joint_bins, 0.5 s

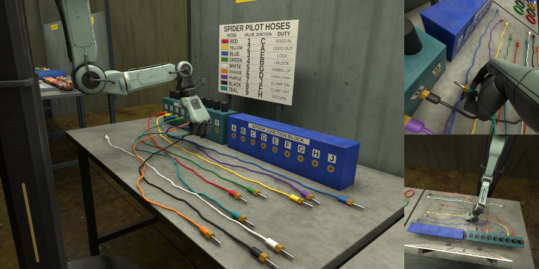R joints -6 -3 101 -16 -91 84, 490 12 56, 3 36 -93, 22 -91 -34, 2, tips 23 41 128, 24 70 131, 8 54 76, -13 52 68. Torso joints 813. Base. Camera 62 -1089 415, 36 89 -29, 93 -38 0

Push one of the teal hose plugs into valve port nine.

127 137 116 129 140 131 0 128 128 128 128 128 128 128 128 128 128 128 128 128 128 128 128
